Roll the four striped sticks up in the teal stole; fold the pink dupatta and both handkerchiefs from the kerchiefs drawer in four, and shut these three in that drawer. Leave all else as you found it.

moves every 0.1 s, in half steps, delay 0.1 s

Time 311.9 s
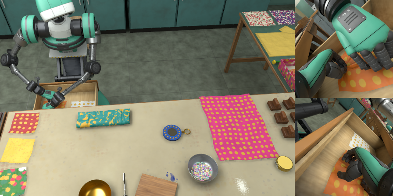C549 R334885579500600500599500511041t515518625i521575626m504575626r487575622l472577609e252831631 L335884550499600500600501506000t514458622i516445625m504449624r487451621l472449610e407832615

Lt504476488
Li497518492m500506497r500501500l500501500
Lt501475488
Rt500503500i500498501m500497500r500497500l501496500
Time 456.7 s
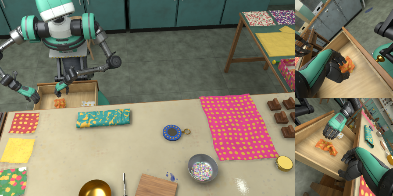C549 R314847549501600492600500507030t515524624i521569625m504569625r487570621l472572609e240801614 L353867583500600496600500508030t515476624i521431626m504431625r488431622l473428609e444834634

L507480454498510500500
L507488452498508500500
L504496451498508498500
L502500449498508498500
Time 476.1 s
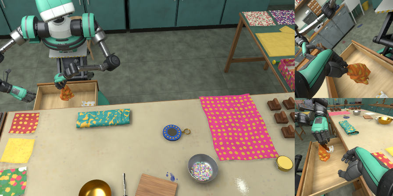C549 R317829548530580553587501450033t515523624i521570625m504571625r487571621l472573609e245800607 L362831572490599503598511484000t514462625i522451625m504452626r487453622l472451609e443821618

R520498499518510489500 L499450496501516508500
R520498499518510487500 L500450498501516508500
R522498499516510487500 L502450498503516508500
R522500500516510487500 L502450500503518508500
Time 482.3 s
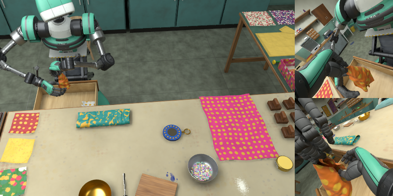C549 R366829564581542540545500410028t515525624i521568625m504568625r487569621l472571609e245808612 L361803571477596513585526454000t514462625i522451625m504452626r487453622l472451609e435807604

hold
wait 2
R502500502t500502500i500497500m500497500r500498500l500497500 Lt503481493i498510496m501506497
R505500503t500504500i500495500m500495500r500495500l500495500 Lt503480493
R507498503i500495500m500495500l500495500
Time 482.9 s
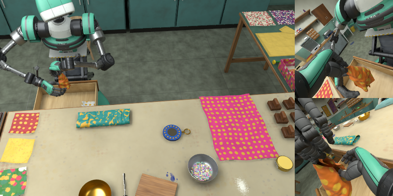C549 R366829564581542540545500410027t515525624i521568625m504567625r487568621l472570609e245808611 L361803571477596513585526454000t514462625i522451625m504452626r487453622l472451609e435807604

R507498503t500504500i500495500m500495500r500495500l500494500
Rt500503500i500495500m500495500r500495500l500494500
Rt500503500i500495500m500495500r500495500l501494500 Lt503480492
Rt500503500i500495500m500495500r500495500l501494500
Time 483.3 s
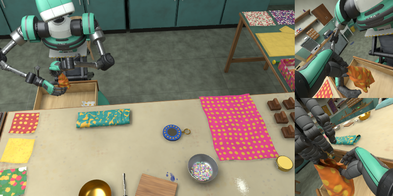C549 R367829564581542540545500410016t515530624i521561625m504561625r487562621l472563609e245808611 L361803571477596513585526454000t514461625i523451625m504452626r487453622l472451609e435807604

Rt500504500i500495500m500495500r500495500l500494500
Rt500504500i500494500m500495500r500495500l500494500
Rt500504500i500494500m500495500r500495500l500494500
Rt500504500i500494499m500495500r500495500l500494500
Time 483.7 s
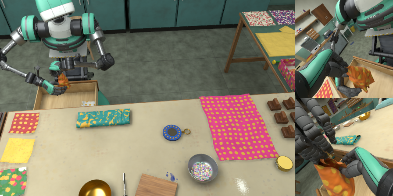C549 R367829564581542540545500410005t515534624i521555626m504554625r487555622l472555610e245808611 L361803571477596513585526454000t514461625i523451625m504452626r487453622l472451609e435807604

Rt500504500i500494498m500495500r500495500
Rt499504500m500495500r500495500
Rt500505500i500497499
Rt500506500
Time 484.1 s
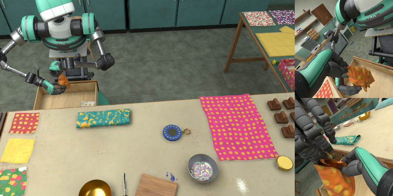C549 R367829564581542540545500410000t515537625i521549625m504548626r487549622l472549610e245808611 L361803571477596513585526454000t514461625i523451625m504452626r487453622l472451609e435807604

Rt500507499
Ri499499500
Rt501511496i499496498m501497498
Rt502517494i499492497m501495497
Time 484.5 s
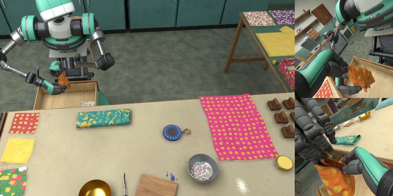C549 R367829564581542540545500410000t515538626i521551626m504548626r487547622l472549610e245808611 L361803571477596513585526454000t514461625i523451625m504452626r487453622l472451609e435807604

Rt502521492i499490496m501494497
Rm500494497
hold
hold
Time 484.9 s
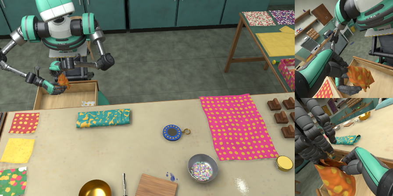C549 R367829564581542540545500410000t515541625i521551626m504548626r487547622l472549610e245808611 L361803571477596513585526454000t514461625i523451625m504452626r487453622l472451609e435807604

hold
hold
R501500494498498500500 L500500502500500502500
R500498488496494501500 L500502502501498504500
R499498480494490501500 L501506504503496508500
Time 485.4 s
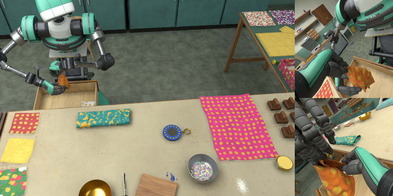C549 R367829563581543541546499411000t515541625i521551626m503548626r487547622l472549610e246808611 L361803571476596513584527454000t514461625i523451625m504452626r487453622l472451609e435808605

R498498474490484502500 L501508506506494509500
R498498474488482502500 L499508506506494509500
R497498478486480502500 L499510506506494509500
R496496485486480502500 L497510509504492512500
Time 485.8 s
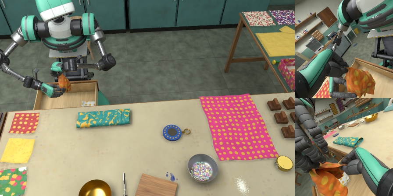C549 R367829558575547547556494417000t515541625i521551626m503548626r487547622l472549610e250811608 L361805572470594516584534458000t514461625i523451625m504452626r487453622l472451609e437811607

R494496487485480504500 L498510511504492510500
R492496489485482508500 L496512511503490506500
R493494491485482510500 L496512511503490504500
R495494493483482511500 L494512511500490502500
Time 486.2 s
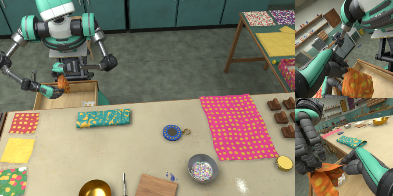C549 R365829556565556552568488427000t515541625i521551626m503548626r487547622l472549610e254812605 L360808574463592516585540465000t514462625i523451625m504452626r487453622l472451609e439816611

R494494491483484511500 L494512511498490502500
R493494493483484511500 L494512511498488500500
R493494495483484511500 L492512513498488498500
R493494495483484509500 L490512514496488499500
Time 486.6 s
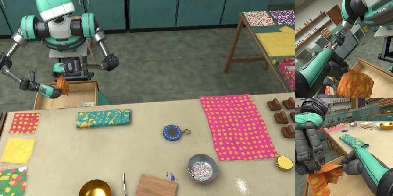C549 R363828554553567552577486438000t515541625i521551626m503548626r487547622l472549610e257810601 L359811576461592511587540472000t514461625i523451625m504452626r487453622l472451609e441819615

R493494495483484509500e508482485 L492512511496488501500i497510496
R493494497483484507500 L492512511498488500500
R495494497481484507500 L492512511498488498500
R495496497481482505500 L492514511497488496500
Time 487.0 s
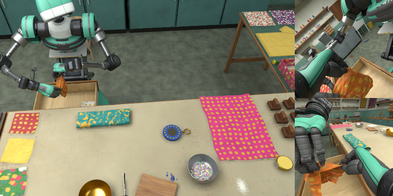C549 R361827554543576549585484451000t515542625i521551626m503548626r487547622l472549610e259807598 L357814578461592505590539479000t513461625i521451625m504452626r487453622l472451609e444821619

R493496497483482505500 L492512511497488496500
R494494499483484505500 L492512511500486498500
R496494499483484505500 L492512511499486496500
R496494499483484505500 L492512511499488496500
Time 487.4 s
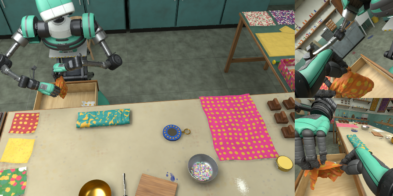C549 R360826554534584543592481465000t515542625i521551626m503548626r487547622l472549610e261805596 L355816579463593500592537487000t512461625i520451625m504452626r487453622l472451609e446823623

R493494497480484503500 L492512511499488494500
R493496497480482503500 L493512509499488494500
R495494497482482503500 L493510509499488494500
R495494497482484503500 L494510511501488492500
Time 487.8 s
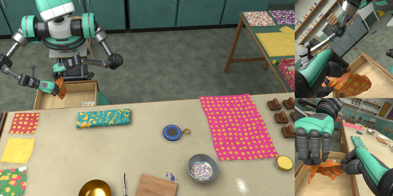C549 R358826554526590535596480480000t515542624i521552626m503548626r487547622l472549610e262804594 L354819580467594495594533495000t512461625i520451625m504452626r487453622l472451609e448824625

R495494497480484503500 L494510511501488492500
R495494497480484503500 L493510509501490492500
R496494499480484503500 L493510509500490490500t506480493
R497494496482484501500 L495508509500490490500
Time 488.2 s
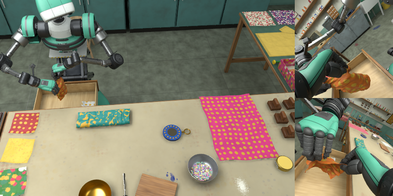C549 R357825554519595525598481495000t515542624i522552626m503548626r487547622l472549610e263803593 L353821581473596492596527503000t511461624i520452625m504451627r487453622l472451609e448823625

R497494496484486501500 L495508507501490492500
R497494496486490502500 L497508507501494494500
R497496496490492502500 L497504509501496494500
R497496494494496499500
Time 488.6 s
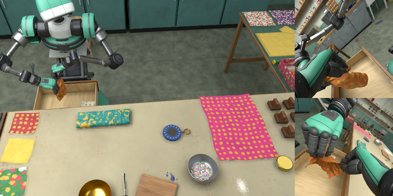C549 R356825554516597517598483507000t515543624i522552626m503547626r487547622l472549610e263802593 L353823581479597489597522508000t510460624i520452625m504450627r487453622l472451609e448822624

hold
R499498494
L499502506
hold
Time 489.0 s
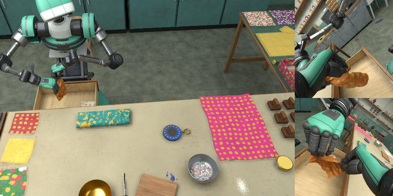C549 R356825554516597516598483509000t516543624i522553626m503547626r487547622l472549610e263802593 L353823581480597489597521509000t510460624i520452625m504450627r487453622l472451609e448822624

hold
R497498494497502505500 L493504505
R491498497495502509500 L487506506
R486500498492500513500e491480497 L479510505504500499500
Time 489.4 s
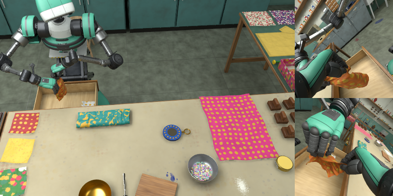C549 R356825554514598514598485509000t515543624i522553626m503547626r487547622l472549610e263801593 L352823581480597489597521509000t510460624i520452625m504450627r487453622l472451609e448822624

R482502499489500518500 L472512504
R478504501487500520500 L468514505504500499500
R476508502487500520500i498487495 L468516505504500499500
R474514500487500520500 L468518505504500499500
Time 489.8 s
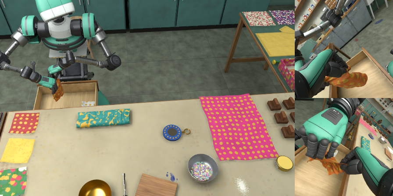C549 R351826555500600507599499511000t515543624i522553626m503547626r487547622l472549610e262798592 L346826581480598491597521509000t511460624i520452625m504450627r487453622l472451609e444823621

R474516500489500520500 L468520503
R474516500491500520500 L470520503504500501500
R473518498491500518500 L470522503
R473520496494500515500 L472522502
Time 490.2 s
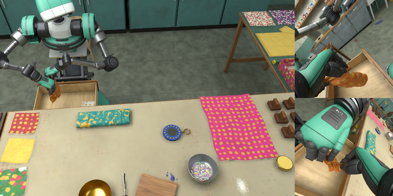C549 R345830555486599500598514511000t515543624i521553626m503547626r487547622l472549610e260796593 L340829581480598493597521509000t511460624i520452625m504450627r487453622l472451609e440825620

R473520496496500513500 L472524500500500502500
R475520496495500509500 L472524500501500504500
R475522496497500507500 L474524500
R473522494499502506500 L474524502501500504500
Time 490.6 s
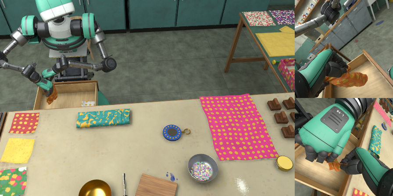C549 R339834555477597497597523511000t515543624i521553626m503547626r487547622l472549610e258795594 L334834581478597493597522509000t511460624i520452625m504450627r487453622l472451609e436827620

R473524494 L474526502501500506500
R477524494499502504500 L476528502499500506500
R479524493499500504500 L478528501499500506500
R481528495499500504500 L482532503499500508500
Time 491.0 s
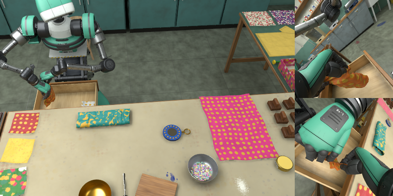C549 R333840554474596497596526511000t515543624i521553626m503547626r487547622l472549610e255796596 L329839580474596492596526509000t511460624i520452625m504450627r487453622l472451609e433830621

R483530497499502506500 L488534504501500508500
R491532495497502509500 L497536505500500510500
R499532496497500509500 L505536503500500512500
R508532499498500511500 L511536504500502512500
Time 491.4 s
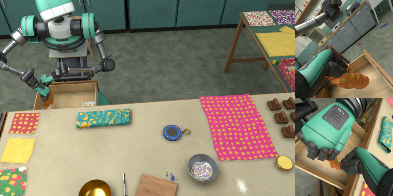C549 R330847554469595497594532511000t515543624i521553627m503547626r487547622l472549610e255798597 L327846580468594491594533509000t511460624i520452625m504450627r487453622l472451609e433833625

R514532500498500512500e522502486 L515536506500502512500
R518532499496500513500 L517534507500500512500
R522530499496502513500 L519534507500500512500
R522530500498502512500 L521534507500500512500
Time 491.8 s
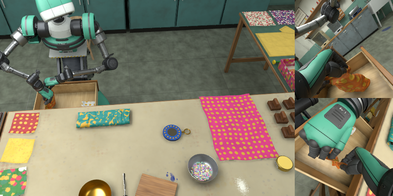C549 R333854554460592496591540511000t515543624i521553627m503547626r487547622l472549610e259799594 L330853580459591491591542508000t511461624i520452625m504450627r487453622l472451609e437836632

R522528499498500511500 L521532507500500510500
R524528500496500511500 L521530507500502510500
R526526500496500511500 L524530508502502510500
R526524500497500509500 L526530508501500508500
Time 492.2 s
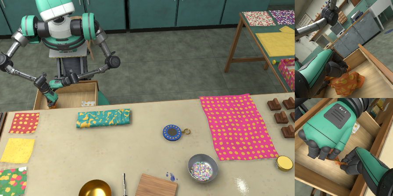C549 R337860555452588495587548510000t515543624i521554627m503547626r487547622l472549610e266801591 L335859581452587490587549507000t511461624i520452625m504450627r487453622l472451609e441837639

R526524500497502507500 L526528508501500506500
R527524502497502507500 L526526508501502506500
R529524502497500507500 L526528508501502506500
R528524500499500504500 L526528508501502506500
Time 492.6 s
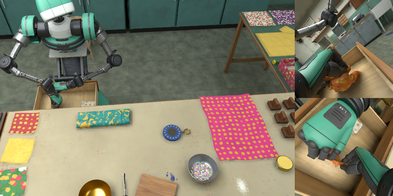C549 R343865555447585494584553509000t515544624i521554627m503547626r487547622l472549610e273804589 L340864581447584490584554506000t511461624i520452625m504450627r487453622l472451609e444838644

R528524500499500504500 L526526508501500506500
R529522502499500504500 L526526508501500504500
R529520502 L528526510501502504500
R529520502498502502500 L528524510
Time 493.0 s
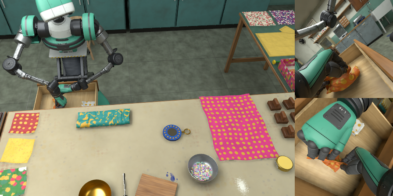C549 R349870556444583494582556510000t515544624i521554627m503547626r487547622l472549610e280806588 L346869582444582489582557506000t511461624i520452625m504450627r487453622l472451609e445838649

R531520501 L528524508
R531520501498500498500 L528522508502500498500
R530518499497500494500 L528522508503500495500
R530518499499500492500 L528520510503500493500
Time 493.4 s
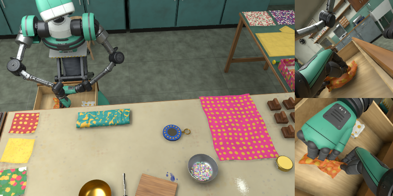C549 R355875557443582494582557509000t515544624i521554627m503547626r487547622l472549610e287808587 L352874582444582489582557506000t511461624i520452625m504450627r487453622l472451609e447838652

R531516501500500490500 L528520510503500491500
R531516501500500490500e512504500 L528518510502500489500
R533514501500500488500 L530518507502500489500
R532512499500502486500 L530516507502500488500
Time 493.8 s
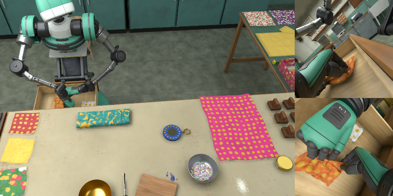C549 R361879557449586494585552510000t515544624i521554627m503547626r487547622l472549610e290810588 L358878583449586489586551507000t511461624i520452625m504450627r487453622l472451609e450836654

R531510501500502486500 L530514509504500485500
R531510501500500486500 L528512510504500485500e522480497
R528508500501500484500 L526512508504500485500e521480495
R522506499502502486500 L521510507504500487500
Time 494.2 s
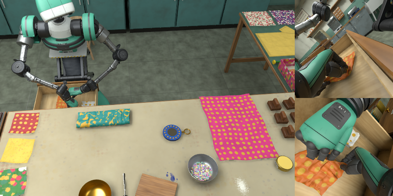C549 R368882558457590495590543511000t515543624i521553627m503547626r487547622l472549610e293812588 L365880584458590490590543508000t511460624i520452625m504450627r487453622l472451609e454833654

R516504497500502490500 L515506506503502491500
hold
R504498497
R502498498
hold
Rt502516493i499487495 Lt506481493
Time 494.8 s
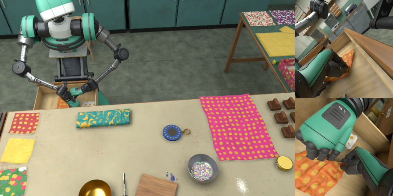C549 R371883558462593496592538510000t515543624i521553627m503547626r487547622l472549610e293814589 L368881584463592491592538508000t511460624i520452625m504450627r487453622l472451609e457831653

R502498498499500496500t501509496i499492497m501500498r500504500l500504500 L501504504502500498500t506488495i500504498m500503497r500496500l500496501
R502500500t500496499i500503499m500510499r500511501l499508500 L501504504503500495500t505500498i501493500m500493498r500488500l499490501
R502500500499500494500t499487500i499510499m500515500r500514501l499516501 L502504502503500493500t504509500i501486501m500487499r500484500l500484501
R502500502500502490500t499485501i500514500m501515500r501509500l500511500 L504504499503500491500t505511501i500484501m500487499
R503500504502502488500i500509499r500508499 L506502497502498489500t503510501i500487500r500493500l501493499
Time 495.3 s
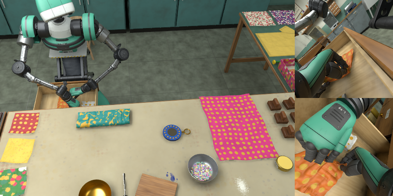C549 R371883558465593496593535511002t515539623i521557626m503556625r487557622l471558610e292814589 L368882584465593492593535508002t513462623i521446625m504444625r487442622l471441610e457831653

R505502503502500488500t500496500i500502499m501503500l501504499 L506500499502498486500t501504500i500495499m500497500l501497499
R507504503502500486500i500499500 L504502501501500484500
R509502503501500484500r500501500 L506502501501500484500i500501500
R509500503501500482500 L508500501501500484500
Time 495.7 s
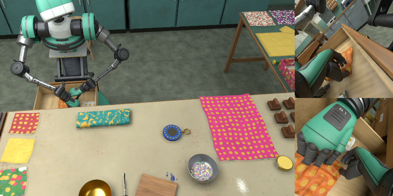C549 R373883559474596497596526510021t515529624i521565625m504564625r487565621l472566609e289816591 L370882584475597493596526509021t516471624i521435625m504435625r487436622l473434609e457829650

R511500502503500481500 L512498500501500484500t500497500i500499500r500504500l500504500
R512498500503500483500 L514498500501498484500t500492498i500501499m500502499
R514500502502500488500 L514500502502498486500t500490498i500503499
R514500502500500490500 L512500502502500488500t500493498
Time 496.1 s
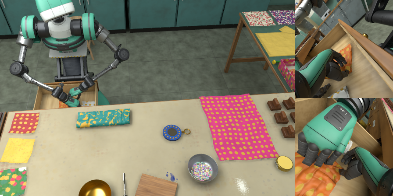C549 R375883559487599499599513511021t515529624i521565626m504564625r487565621l472567609e286819593 L372883584487599494599514510017t515468624i521435625m504436625r487438622l473436609e458828648

R512500502500500490500 L512498502500500490500t500497499i500501500
R509500503501500492500 L511498502501500494500t500501500m500501500r500501500l500501500
R504498501501500494500 L506498501501500496500t500503501
R502490500501500496500 L502492500501500496500t500504502i500499501m500500501
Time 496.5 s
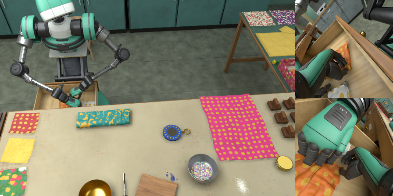C549 R378884559494600499599506511021t515529624i521565626m504564625r487565621l472567609e286820594 L375882585494600495599506511009t516462622i521438624m504437624r487440622l473438609e459827647

R500482498501500496500 L498484500499500494500i500498501
R497472496501500494500 L496472501501500494500t500502501r500501500l500501500
R493464497501500492500 L494462499501500494500i500501500m500501500r500502500l500502500
R487460496 L486458498i500501500
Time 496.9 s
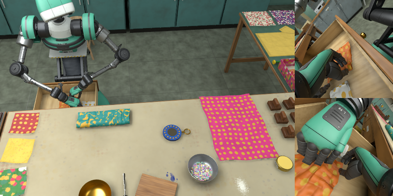C549 R379880559498600500599502511021t515529624i521565626m504564625r487565621l472567609e284820594 L375879585498600495599502511014t515466624i521436625m504437625r487440622l472439609e459826646

R479460497 L479462497500500498500t500501500
R471466496 L471466496t500505500i500499500m500498500r500493500l500493500
R467472497e467482497 L467470495
R465476495 L463476496m500498500
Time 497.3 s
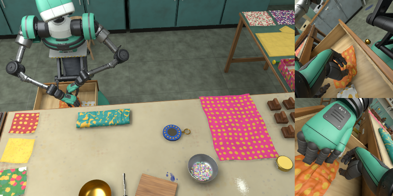C549 R374872558500600500599500511021t515529624i521565626m504564625r487565621l472567609e279818594 L371871584500600495599500511015t515467624i521437625m504438625r487441622l472438609e457826642

R465482495 L465482495
R471488496 L471488498
R479492497 L480492499
R490496500 L490496500
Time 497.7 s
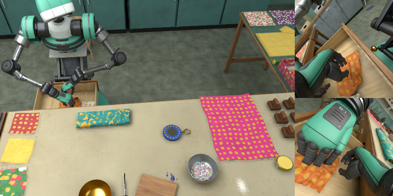C549 R367868557500600500599500511021t515529624i521565626m504564625r487565621l472567609e272815595 L364867583500600495599500511020t515471624i521436625m504436625r487435622l472433609e453828637

hold
hold
hold
R496504503 L509498503502496500500t500497500i500503500m500503500r500504500l500504500
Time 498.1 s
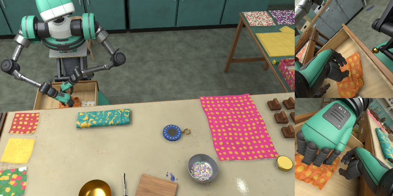C549 R366867557500600500599500511021t515529624i521565626m504564625r487565621l472567609e271815595 L363867583500600495599500511020t515471624i521436625m504436625r487435622l472433609e452829637

R493508505 L519498507502490500500i500501500m500501500
R491516509500502500500 L535498515502484502500t500500501i500501500m500501500l500501500
R490522512500504500500 L546496519504478501500t499500500i500501500l500501500
R490526514500504500500 L550496520506476501500t500493498i500504499m500502499
